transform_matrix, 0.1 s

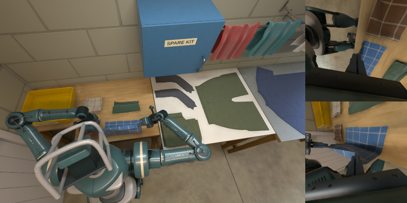R 288 -200 155, 1 72 -70, 28 -67 -69, 2. L 270 76 158, -22 -15 -96, 98 -3 -22, 2. Base. Camera -45 -245 1080, 48 -6 -87, -9 -100 2
right matrix: 0.960 0.278 0.014 0.288 0.183 -0.671 0.719 -0.200 0.210 -0.688 -0.695 0.155; gripper: 0.002
left matrix: -0.007 0.975 -0.221 0.270 0.988 -0.027 -0.151 0.076 -0.154 -0.219 -0.964 0.158; gripper: 0.002
base: 0.000 0.000 0.000

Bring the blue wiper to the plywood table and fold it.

right matrix: 0.964 0.265 0.000 0.281 0.184 -0.672 0.717 -0.201 0.190 -0.692 -0.697 0.146
left matrix: -0.006 0.977 -0.214 0.263 0.988 -0.028 -0.154 0.076 -0.156 -0.212 -0.965 0.150; gripper: 0.000
